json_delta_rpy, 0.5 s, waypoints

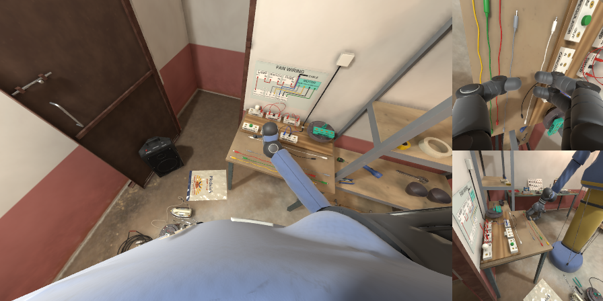R 663 -324 927, 31 -24 -92, 89 -27 37, 21, tips 0 -22 158, 15 21 160, -15 21 160. Base. Camera 124 -12 1735, 53 -4 -84, -8 -100 0

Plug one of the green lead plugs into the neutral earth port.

{"arm": {"position": {"x": -8.8, "y": 61.7, "z": -21.6}, "rotation": {"roll": -0.2, "pitch": 15.8, "yaw": 48.6}, "thumb": {"thumb_x": 0.0, "thumb_y": -0.6, "thumb_z": -0.1}, "index": {"index_x": 0.0, "index_y": 0.5, "index_z": -0.3}, "middle": {"middle_x": 0.0, "middle_y": 0.6, "middle_z": -0.4}}, "base": {"forward": 0.1, "left": 0.0, "turn_left": 0.0}}
